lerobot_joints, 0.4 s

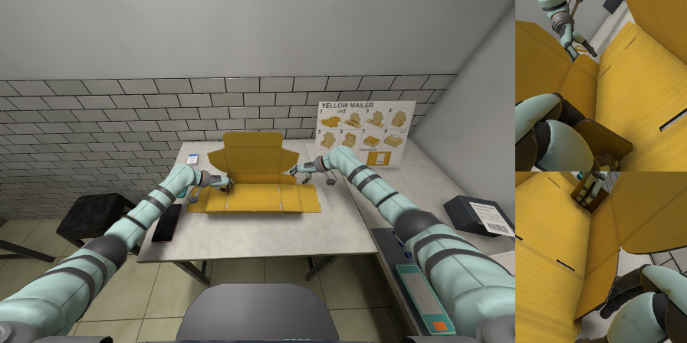R joints 44 34 -34 63 104 -69 -38, 558 -177 886, 4 9 -100, 40 91 10, 33, tips 13 17 105, 18 61 105, 4 63 106. L joints 33 29 -28 73 99 -64 -49, 519 123 866, 17 -22 -96, -25 93 -26, 0, tips 11 -31 103, 17 -40 105, 4 -43 105. Torso joints 336. Base. Head 0 46. Camera 93 0 1464, 66 0 -75, 0 -100 0
{"right_j1.pos": 43.9, "right_j2.pos": 34.3, "right_j3.pos": -34.1, "right_j4.pos": 62.6, "right_j5.pos": 103.5, "right_j6.pos": -69.5, "right_j7.pos": -37.7, "right_grip.pos": 41, "right_thumb_x.pos": 12.9, "right_thumb_y.pos": 16.5, "right_thumb_z.pos": 104.5, "right_index_x.pos": 17.5, "right_index_y.pos": 61.5, "right_index_z.pos": 105.1, "right_middle_x.pos": 3.5, "right_middle_y.pos": 62.7, "right_middle_z.pos": 105.6, "left_j1.pos": 33.1, "left_j2.pos": 29.1, "left_j3.pos": -28.5, "left_j4.pos": 73.0, "left_j5.pos": 99.5, "left_j6.pos": -64.0, "left_j7.pos": -49.3, "left_grip.pos": 0, "left_thumb_x.pos": 11.1, "left_thumb_y.pos": -30.5, "left_thumb_z.pos": 102.7, "left_index_x.pos": 16.7, "left_index_y.pos": -39.5, "left_index_z.pos": 104.6, "left_middle_x.pos": 3.5, "left_middle_y.pos": -43.0, "left_middle_z.pos": 105.3, "t1.pos": 336.0, "forward.pos": 0.0, "left.pos": 0.0, "turn_left.pos": 0.0, "pan.pos": 0.0, "tilt.pos": 45.9}

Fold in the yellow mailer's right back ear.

{"right_j1.pos": 35.8, "right_j2.pos": 37.1, "right_j3.pos": -38.5, "right_j4.pos": 85.7, "right_j5.pos": 83.4, "right_j6.pos": -60.1, "right_j7.pos": -20.2, "right_grip.pos": 41, "right_thumb_x.pos": 13.1, "right_thumb_y.pos": 16.3, "right_thumb_z.pos": 104.8, "right_index_x.pos": 17.6, "right_index_y.pos": 61.6, "right_index_z.pos": 105.0, "right_middle_x.pos": 3.5, "right_middle_y.pos": 62.7, "right_middle_z.pos": 105.6, "left_j1.pos": 33.0, "left_j2.pos": 28.2, "left_j3.pos": -28.3, "left_j4.pos": 70.7, "left_j5.pos": 100.1, "left_j6.pos": -64.0, "left_j7.pos": -51.5, "left_grip.pos": 0, "left_thumb_x.pos": 13.8, "left_thumb_y.pos": -42.0, "left_thumb_z.pos": 99.2, "left_index_x.pos": 16.3, "left_index_y.pos": -29.9, "left_index_z.pos": 100.6, "left_middle_x.pos": 3.9, "left_middle_y.pos": -37.1, "left_middle_z.pos": 101.9, "t1.pos": 335.5, "forward.pos": 0.1, "left.pos": -0.1, "turn_left.pos": 0.0, "pan.pos": 0.0, "tilt.pos": 45.9}
